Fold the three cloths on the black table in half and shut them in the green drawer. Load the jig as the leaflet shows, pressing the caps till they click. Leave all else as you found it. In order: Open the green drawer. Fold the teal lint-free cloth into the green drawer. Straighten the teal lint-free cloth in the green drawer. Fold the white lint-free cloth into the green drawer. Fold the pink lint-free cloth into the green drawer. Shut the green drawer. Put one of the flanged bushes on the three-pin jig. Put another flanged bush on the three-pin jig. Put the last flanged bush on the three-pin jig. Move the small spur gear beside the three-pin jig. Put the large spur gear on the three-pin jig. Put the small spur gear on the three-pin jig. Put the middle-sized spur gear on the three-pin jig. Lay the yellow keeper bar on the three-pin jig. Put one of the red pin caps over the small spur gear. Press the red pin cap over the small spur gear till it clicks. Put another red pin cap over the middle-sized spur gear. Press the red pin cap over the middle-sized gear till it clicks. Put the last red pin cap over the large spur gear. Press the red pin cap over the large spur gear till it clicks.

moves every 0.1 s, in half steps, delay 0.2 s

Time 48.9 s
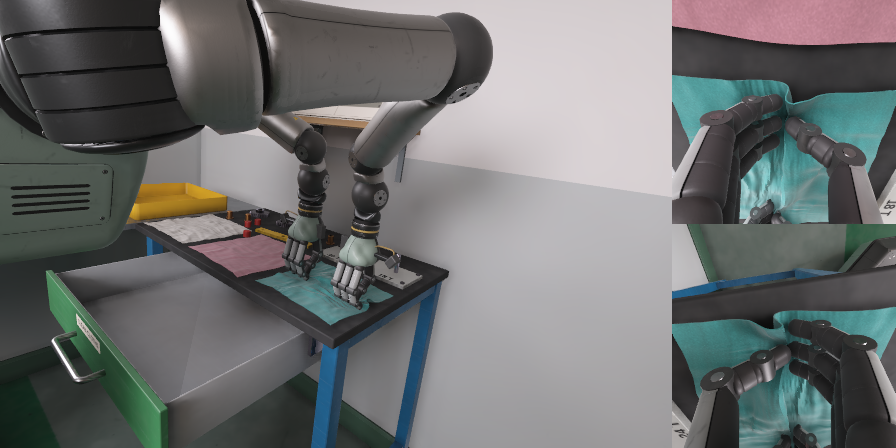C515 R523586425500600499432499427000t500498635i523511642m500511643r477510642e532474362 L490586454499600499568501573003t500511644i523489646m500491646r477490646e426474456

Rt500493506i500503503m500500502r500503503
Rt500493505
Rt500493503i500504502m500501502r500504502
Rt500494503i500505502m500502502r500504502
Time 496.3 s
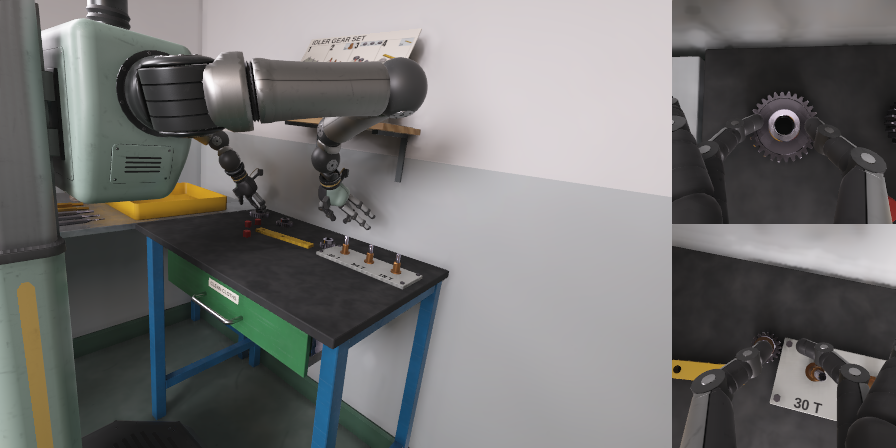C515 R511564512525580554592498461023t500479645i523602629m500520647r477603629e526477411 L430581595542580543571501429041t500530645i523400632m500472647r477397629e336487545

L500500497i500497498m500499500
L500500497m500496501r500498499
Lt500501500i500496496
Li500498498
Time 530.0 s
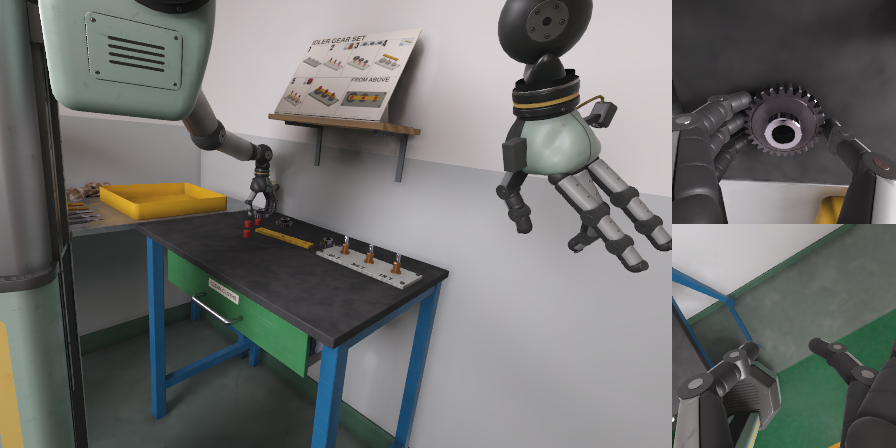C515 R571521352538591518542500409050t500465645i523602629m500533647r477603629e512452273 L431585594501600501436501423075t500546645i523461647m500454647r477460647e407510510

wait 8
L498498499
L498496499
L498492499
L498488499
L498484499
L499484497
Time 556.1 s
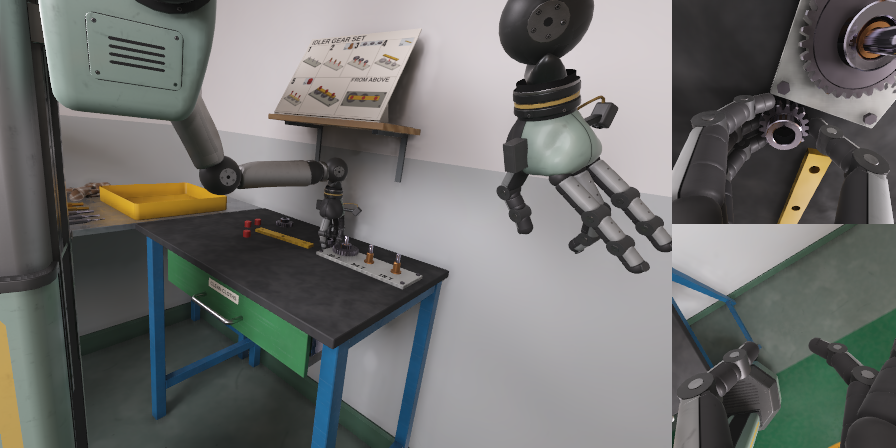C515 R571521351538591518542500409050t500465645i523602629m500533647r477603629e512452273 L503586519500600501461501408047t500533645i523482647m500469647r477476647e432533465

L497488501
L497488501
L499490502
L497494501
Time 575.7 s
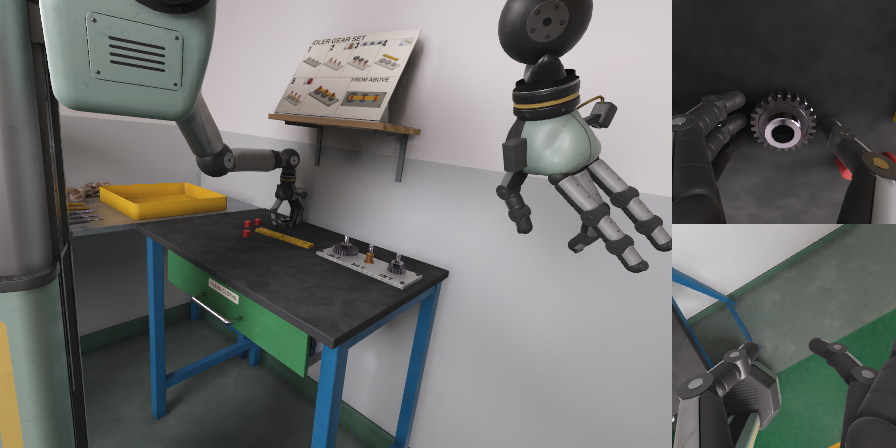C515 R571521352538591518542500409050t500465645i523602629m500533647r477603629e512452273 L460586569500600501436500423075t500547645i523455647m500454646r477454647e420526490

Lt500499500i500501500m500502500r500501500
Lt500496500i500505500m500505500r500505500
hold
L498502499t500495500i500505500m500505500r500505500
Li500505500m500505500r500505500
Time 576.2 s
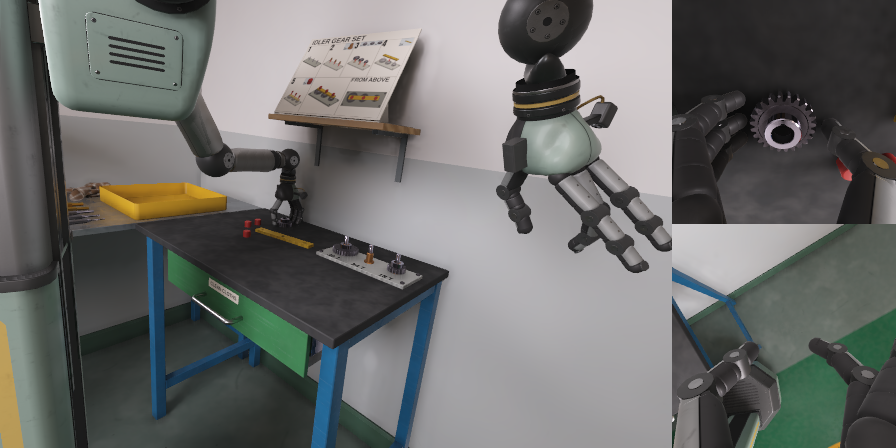C515 R571521351538591518542500409050t500465645i523602629m500533647r477603629e512452273 L460586569500600501436500423073t500547645i523455647m500456646r477455647e420526490

Lt500496500i500505500m500505500r500505500
L497500501t500495500i500505500m500500501r500505500
Li500505500r500505500
L498502499t500495500i500505500m500499500r500505500
Lt500495500i500505500r500505500
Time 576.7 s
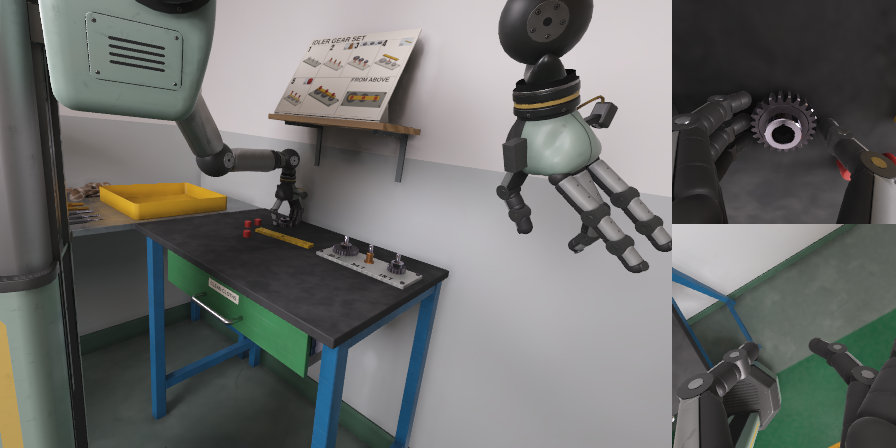C515 R571521351538591518542500409050t500465645i523602629m500533647r477603629e512452273 L460586569500600501436500423066t500544645i523461647m500460647r477461647e420525490

L498500499t500500499i500505500r500505500
Lt500501500i500505500r500505500
Li500505500r500500499
L498502499i500505500r500499500
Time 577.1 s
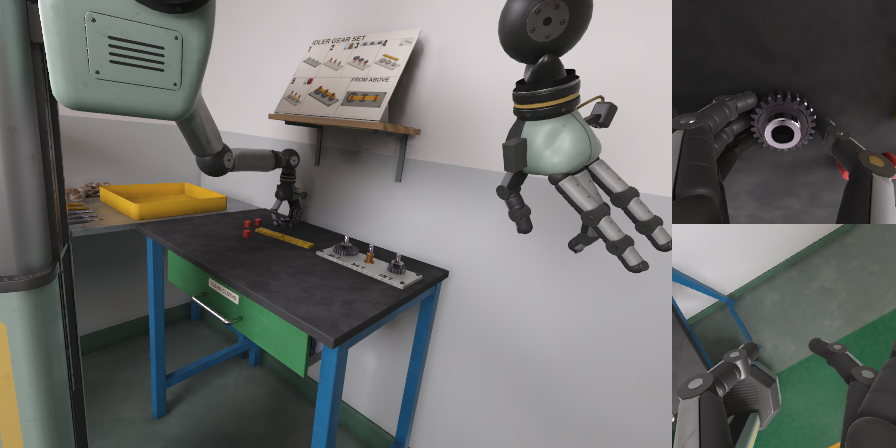C515 R571521351538591518542500409050t500465645i523602629m500533647r477603629e512452273 L460586569500600501436500423065t500541645i523466647m500459647r477465647e420525490

Li500505500
Li500505500
L496500498
Lt500494500i500503500m500503500r500503500
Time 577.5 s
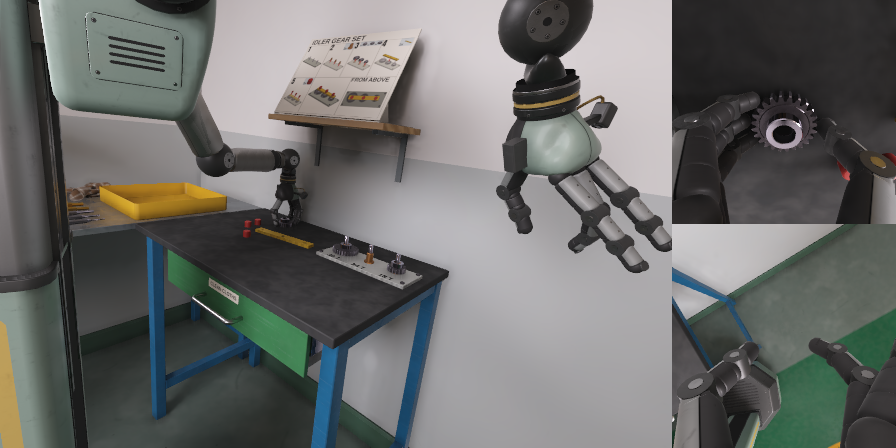C515 R571521351538591518542500409050t500465645i523602629m500533647r477603629e512452273 L460586569500600501436501423066t500543645i523469647m500459647r477465647e420525490

L496502498t500488498i500506498m500506499r500506499
Lt500482497i500509498m500509499r500509498
Li500510497
Lt500483497i500512498m500510499r500510499
hold
Li500511498
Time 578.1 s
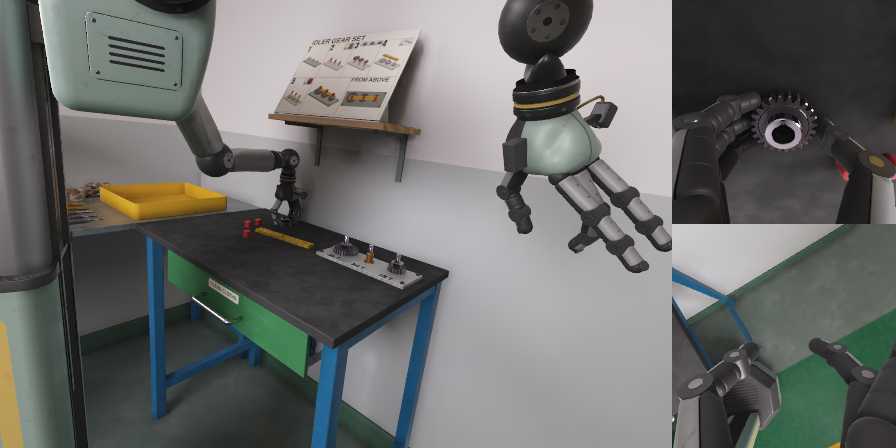C515 R571521351538591518542500409050t500465645i523602629m500533647r477603629e512452273 L460586569500600501436500423061t500540645i523470646m500461646r477468646e420526490

L498500499
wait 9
L498498499
hold
L497494501
L497490501
L500486500
L500486500
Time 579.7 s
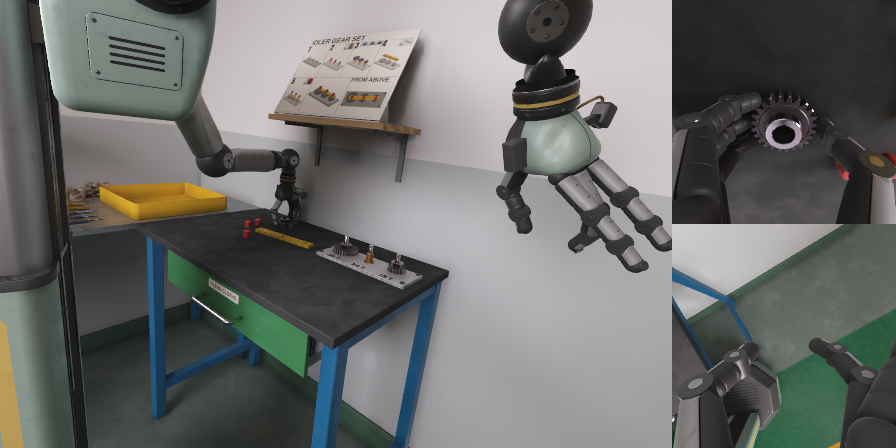C515 R571521352538591518542500409050t500465645i523602629m500533647r477603629e512452273 L459586569500600501436500423061t500540645i523470646m500461646r477468647e420526490

L498490499
L498492499
hold
hold
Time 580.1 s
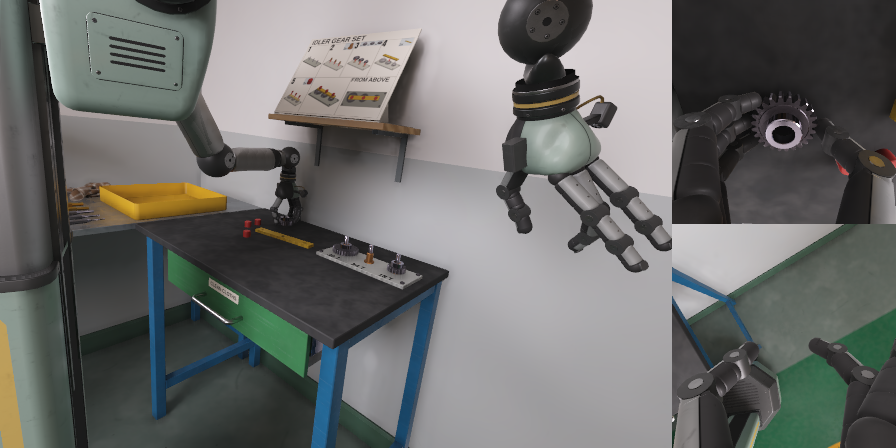C515 R571521352538591518542500409050t500465645i523602629m500533647r477603629e512452273 L460584569500600501436500423061t500540645i523470646m500461646r477468647e420526490

hold
L500490496
L503484490
L506476483499502497500
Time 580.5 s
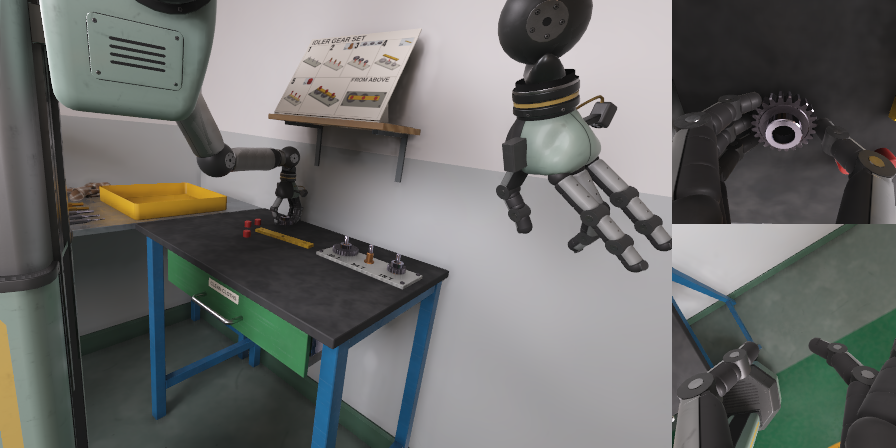C515 R571521352538591518542500409050t500465645i523602629m500533647r477603629e512452273 L460584569500600501436500423061t500540645i523470646m500461646r477468647e420526490

L512472477
L516470472
L517474471
L521478468
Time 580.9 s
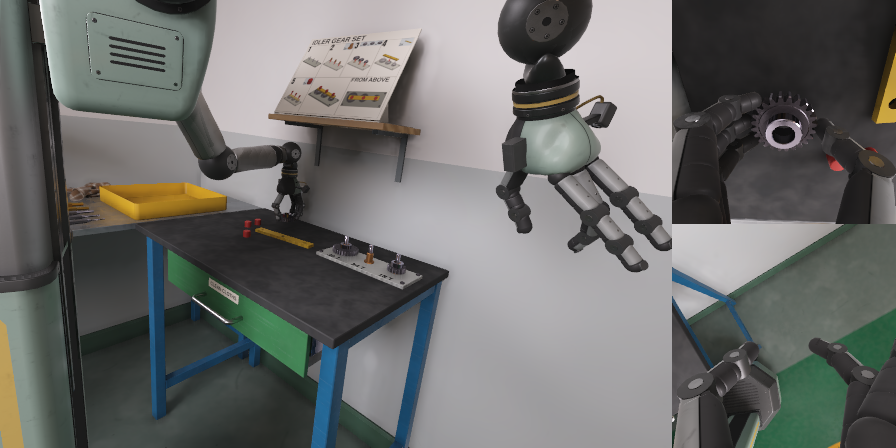C515 R571521352538591518542500409050t500465645i523602629m500533647r477603629e512452273 L462579565501600500435501424061t500540645i523470646m500461646r477468647e423527486

L522482466501500498500
L524486467
L524488465
L525486464
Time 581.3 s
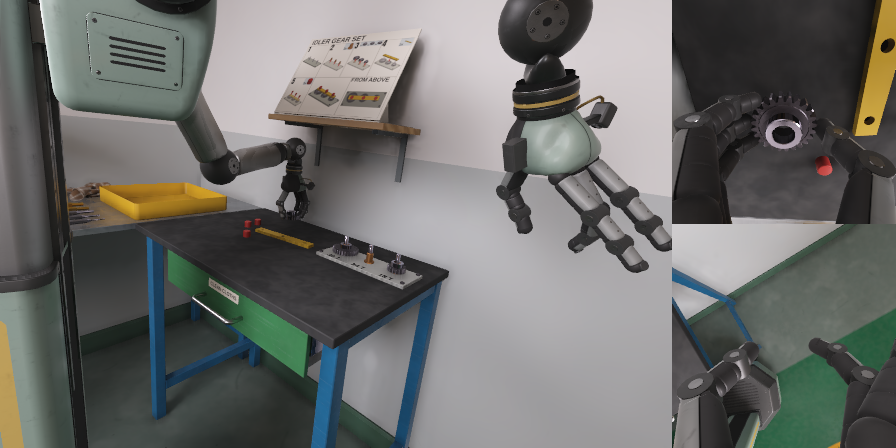C515 R571521352538591518542500409050t500465645i523602629m500533647r477603629e512452273 L467575559501600501435501424061t500540645i523470646m500461646r477468647e426529481

L525488464501500498500
L525490464
L526490462501500498500
L527490464
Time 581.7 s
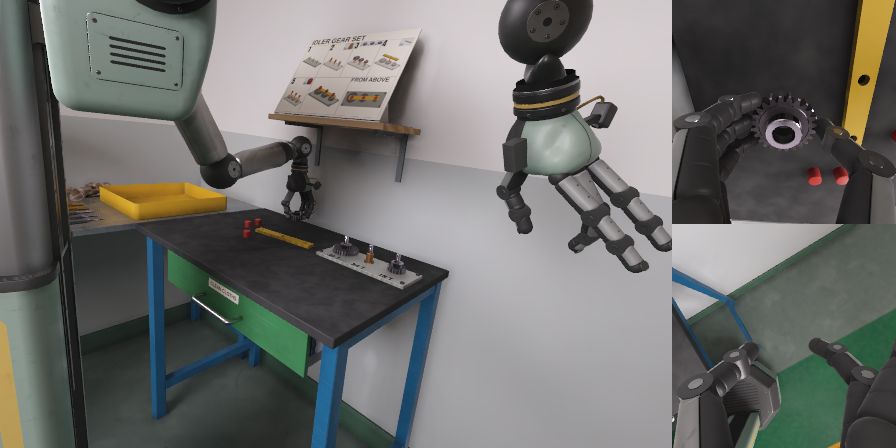C515 R571521352538591518542500409050t500465645i523602629m500533647r477603629e512452273 L473573550502600501435502424061t500540645i523470646m500461646r477468647e428531475

L528492463501500498500
L528490463
L526492462
L526492462501500498500
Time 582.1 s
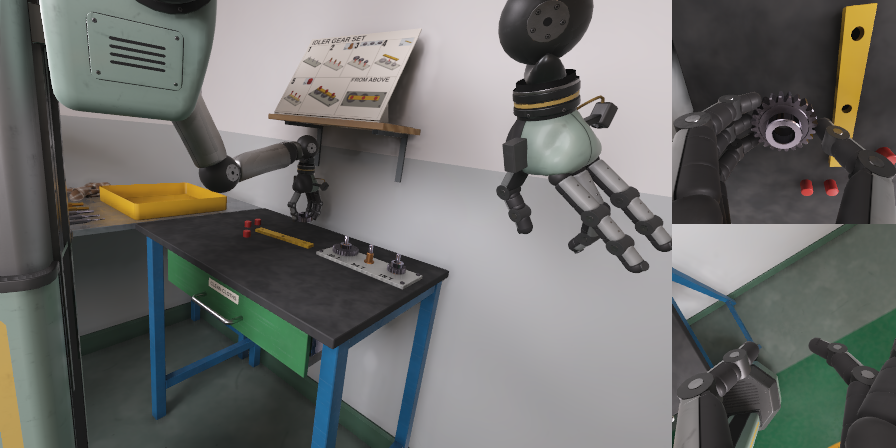C515 R571521352538591518542500409050t500465645i523602629m500533647r477603629e512452273 L480572542503600502435504424061t500540645i523470646m500461646r477468647e430532470

L526492462
L528492463501500498500
L527492464
L525492464501500498500
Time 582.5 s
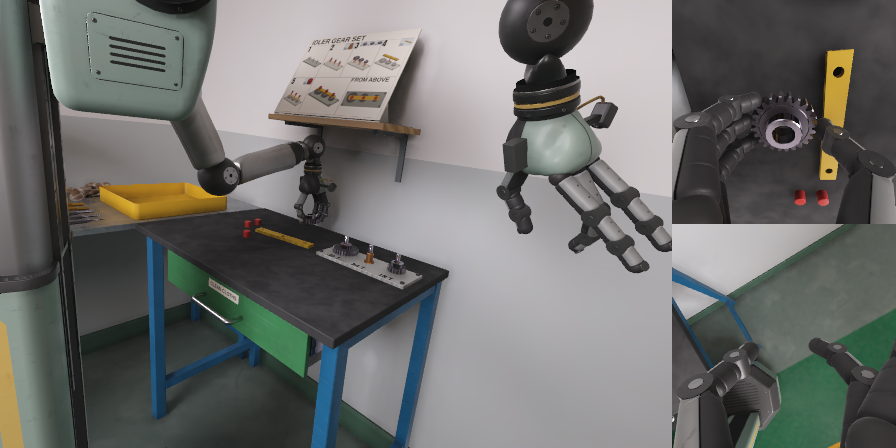C515 R571521351538591518542500409050t500465645i523602629m500533647r477603629e512452273 L487571533504600503435505424061t500540645i523470646m500461646r477468647e431533465

L525490464
L527490464501500498500
L527492464
L529492465501500498500
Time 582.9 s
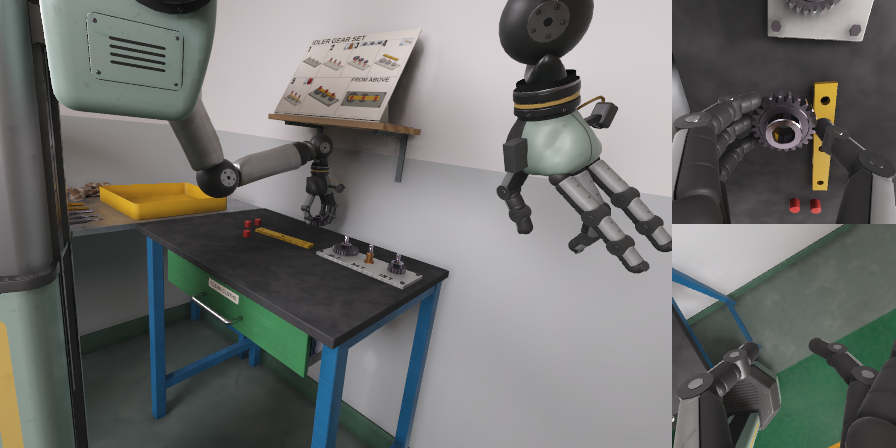C515 R571521351538591518542500409050t500465645i523602629m500533647r477603629e512452273 L493570525504600504435506424061t500540645i523470646m500461646r477468647e431534461

L528492467
L528492467501500498500
L528492467
L529492465501500498500
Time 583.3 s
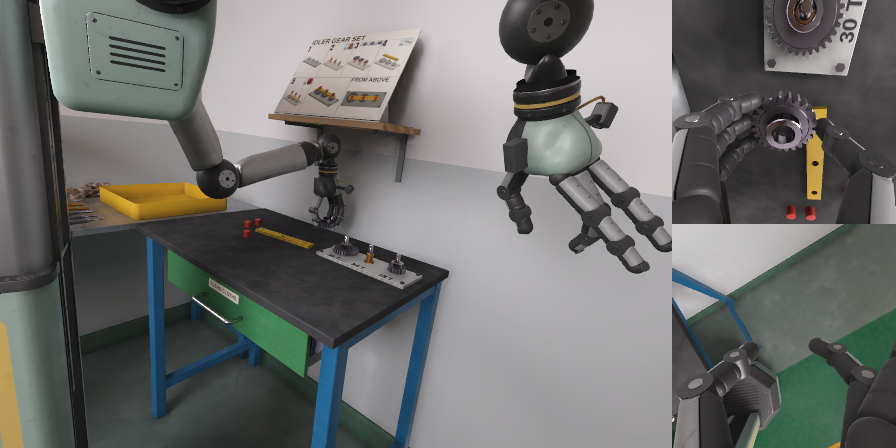C515 R571521351538591518542500409050t500465645i523602629m500533647r477603629e512452273 L500569518505600505435507424061t500540645i523470646m500461646r477468647e432534459

L529492465
L528494467501500498500
L530494468
L530496468
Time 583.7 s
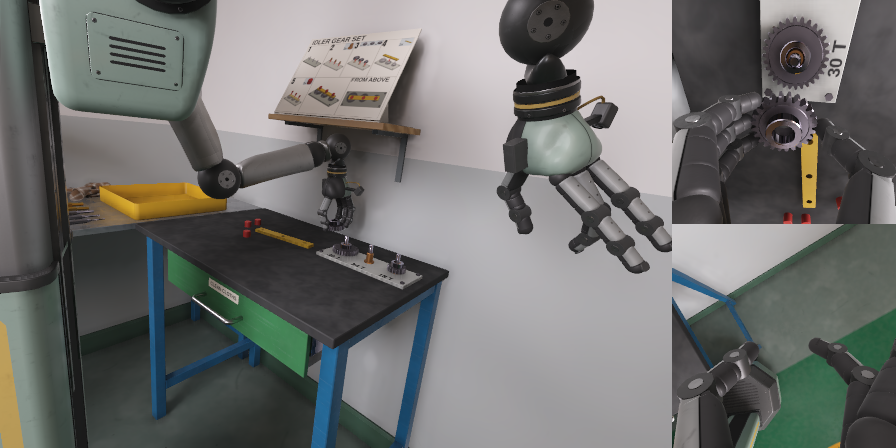C515 R571521351538591518542500409050t500465645i523602629m500533647r477603629e512452273 L507568510506600506436508424061t500540645i523470646m500461646r477468647e433534458

L530496468
L530496468
L532496469
L532496469
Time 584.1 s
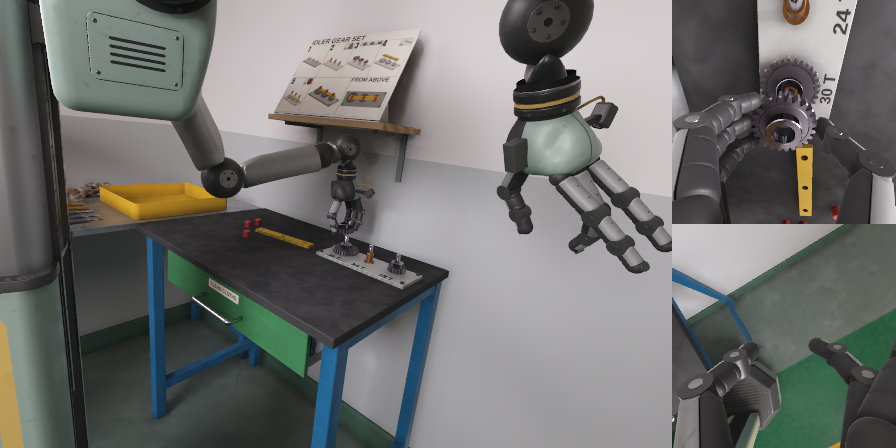C515 R571521351538591518542500409050t500465645i523602629m500533647r477603629e512452273 L514568503506600506436508424061t500540645i523470646m500461646r477468647e436533457

L532496469
L532496469497500501500
L532496472
L532498472496500503500
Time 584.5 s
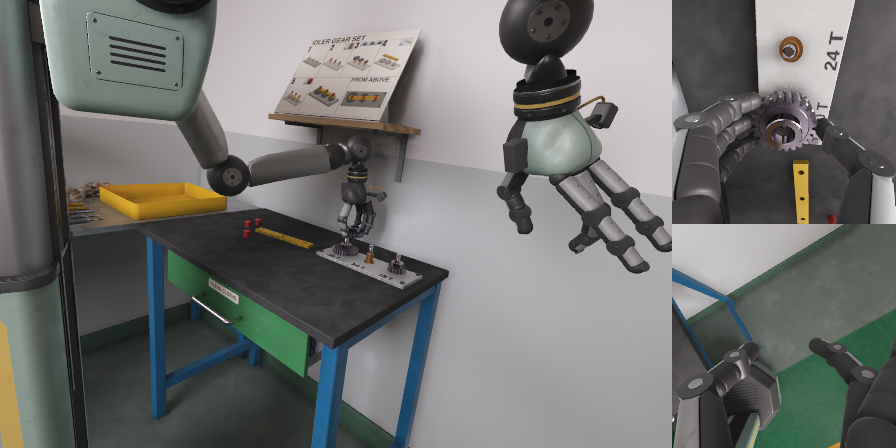C515 R571521351538591518542500409050t500465645i523602629m500533647r477603629e512452273 L522568496506600506436508424061t500540645i523470646m500461646r477468647e439531457

L531498471495500504500i500510499r500510497
L530498473495500504500
L528498476496500503500
L520498483496500503500
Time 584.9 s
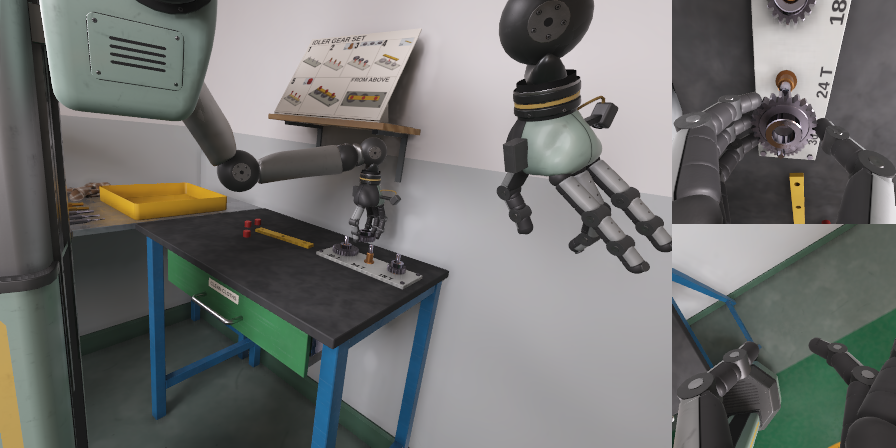C515 R571521351538591518542500409050t500465645i523602629m500533647r477603629e512452273 L529568490503600503436504424061t500540645i523470647m500461646r477468647e445528457

L510498489
L503498495498500499500
hold
L497496501
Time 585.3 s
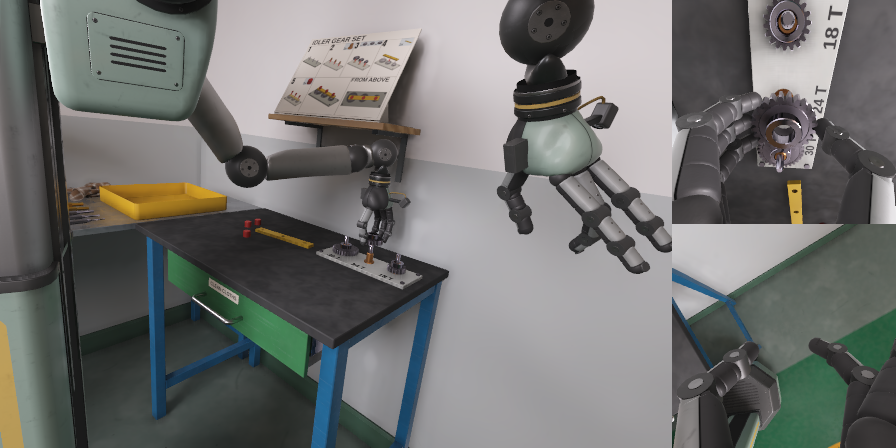C515 R571521351538591518542500409050t500465645i523602629m500533647r477603629e512452273 L534569486501600501436501424061t500540645i523470647m500461646r477468646e449525457

hold
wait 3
L496496503
hold
hold
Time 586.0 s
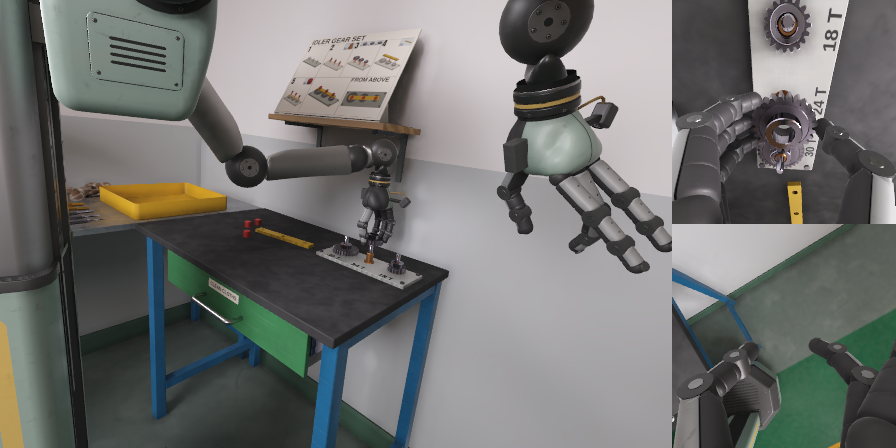C515 R571521351538591518542500409050t500465645i523602629m500533647r477603629e512452273 L534569486501600500436501424061t500540645i523470647m500461646r477468646e450525457

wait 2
L497500501
L497504501
L497506501
L497506501
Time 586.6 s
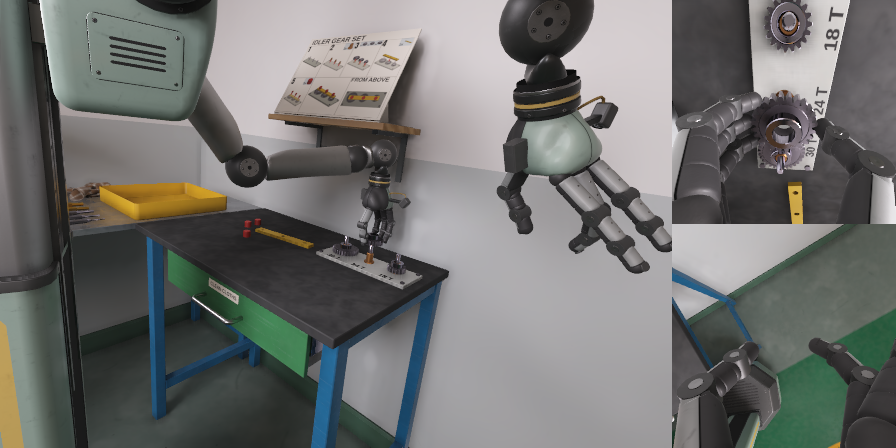C515 R571521351538591518542500409050t500465645i523602629m500533647r477603629e512452273 L534569487501600500436501424061t500540645i523470647m500461646r477468646e449525457

L497508501
L498508499
L498506499
L496506500
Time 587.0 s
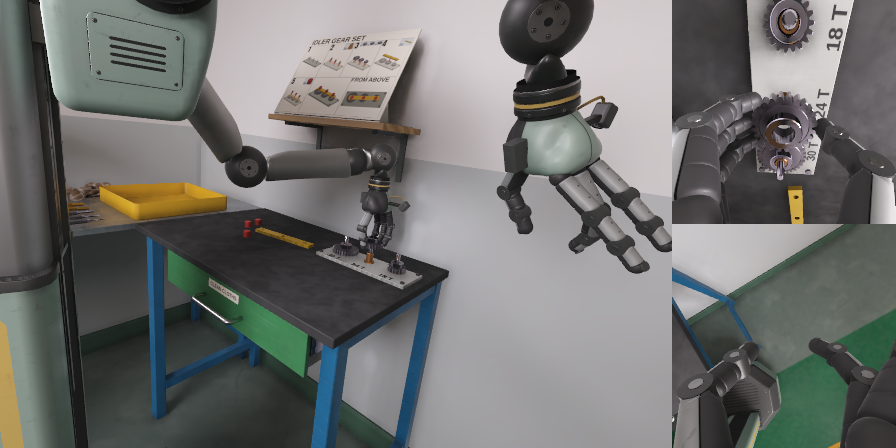C515 R571521351538591518542500409050t500465645i523602629m500533647r477603629e512452273 L534572487501600500436501424061t500540645i523470647m500461646r477468646e449525458

L496508500
L497506501
hold
hold
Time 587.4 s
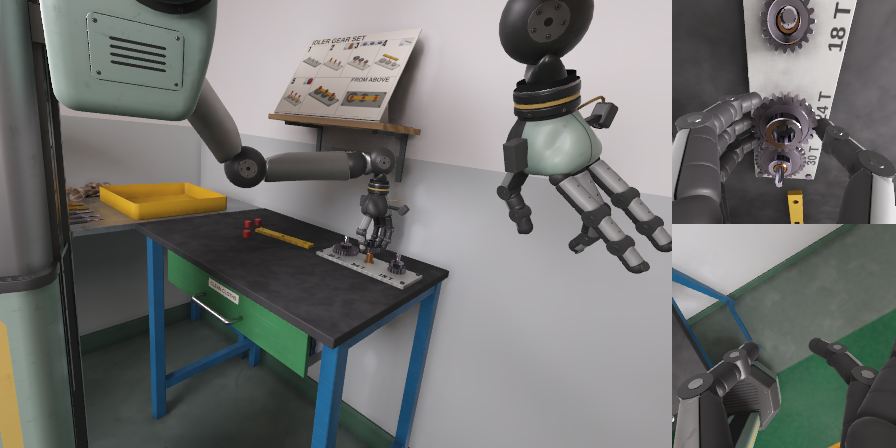C515 R571521351538591518542500409050t500465645i523602629m500533647r477603629e512452273 L534574486501600500436501424061t500540645i523470647m500461646r477468646e449525458

hold
L498498499
L498502499
L499504502
L499504502
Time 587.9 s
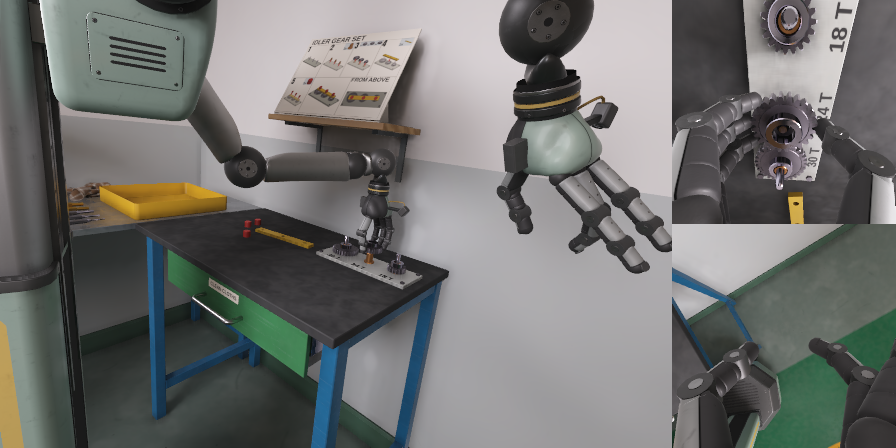C515 R571521351538591518542500409050t500465645i523602629m500533647r477603629e512452273 L534575486501600500436501424061t500540645i523470647m500461646r477468646e449525458

L497504501
L496506500
L496506500
L497506501
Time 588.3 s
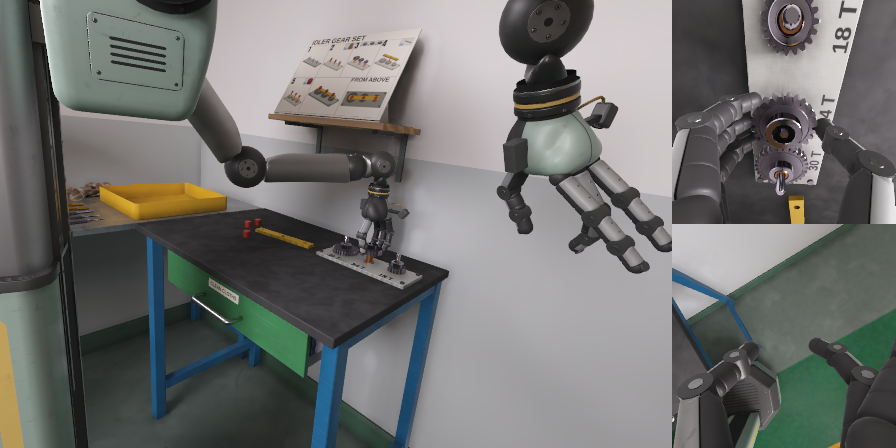C515 R571521351538591518542500409050t500465645i523602629m500533647r477603629e512452273 L534577487501600500436501424061t500540645i523470647m500461646r477468646e449525459

L498508499
L498508499
L498506499
L498506499
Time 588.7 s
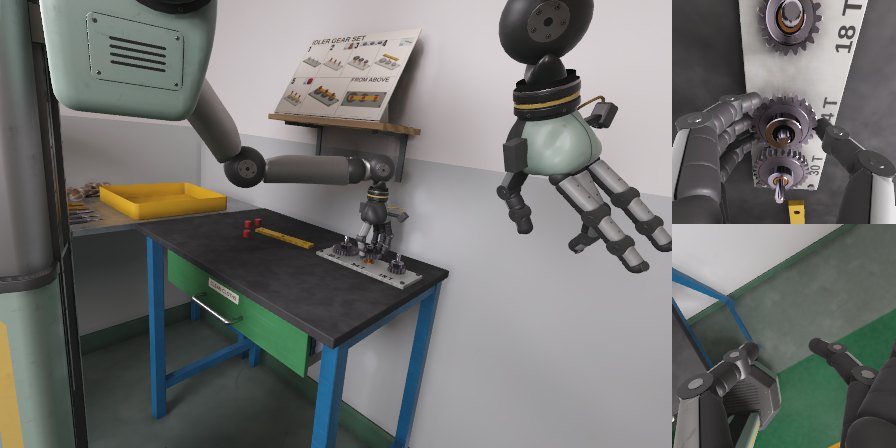C515 R571521351538591518542500409050t500465645i523602629m500533647r477603629e512452273 L534579487501600501436501424061t500540645i523470647m500461646r477468646e448525459

L498508499
L497508501
L497508501
L498508499
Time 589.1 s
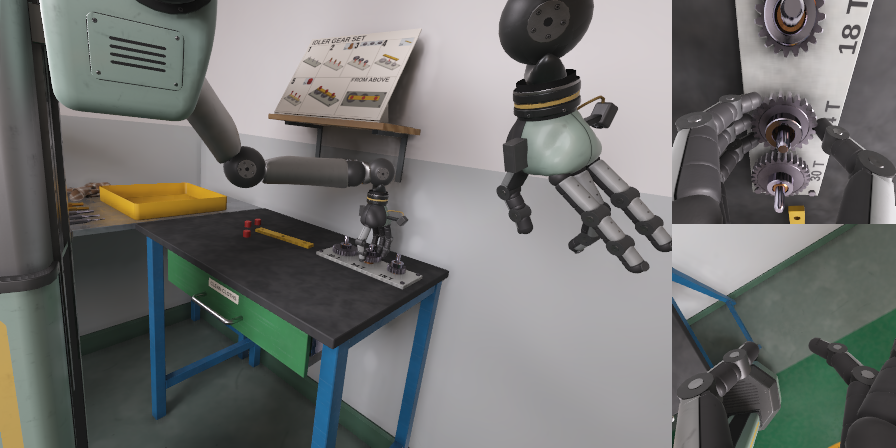C515 R571521351538591518542500409050t500465645i523602629m500533647r477603629e512452273 L534581487501600501436501424061t500540645i523470647m500461646r477468646e448525459

L498504499
L497496501
hold
hold
hold
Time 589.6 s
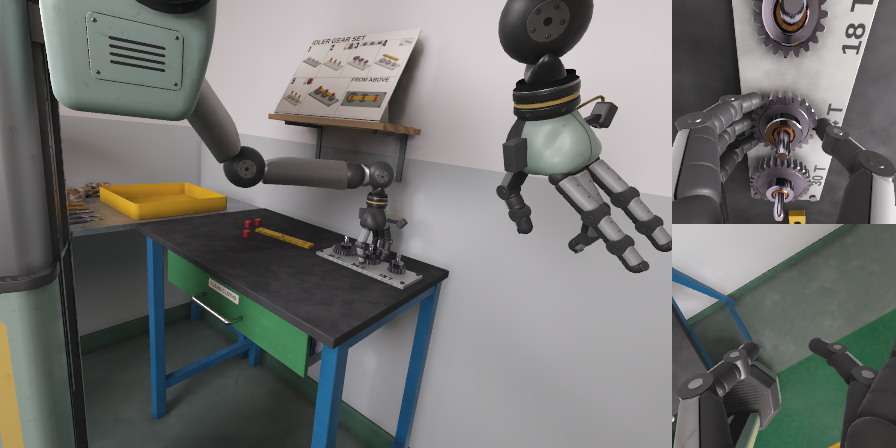C515 R571521351538591518542500409050t500465645i523602629m500533647r477603629e512452273 L534583487501600500436501424061t500540645i523470647m500461646r477468646e448525459

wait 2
Li500510497m500509499r500508498
L498498499t500492499i500505499m500504500r500504499
Lt500501500i500500501m500499500r500500501
Li500499500r500499500
Lm500499500
Lt500501500i500499500m500499500r500499500
Lt500501500i500498500m500498500r500499500
Lt500505500i500494500m500495500r500494500
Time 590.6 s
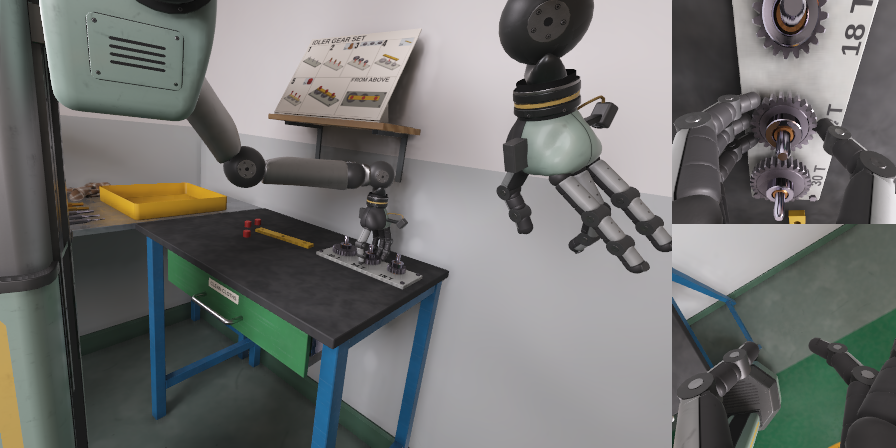C515 R571521351538591518542500409050t500465645i523602629m500533647r477603629e512452273 L534583487501600501436501424064t500542645i523469647m500460647r477466646e448525459

Lt500510500i500488499m500492500r500487500
Lt500509500i500485499m500492500r500486500
Lt500505500m500495500r500491500
Lt500501500i500494500m500499500
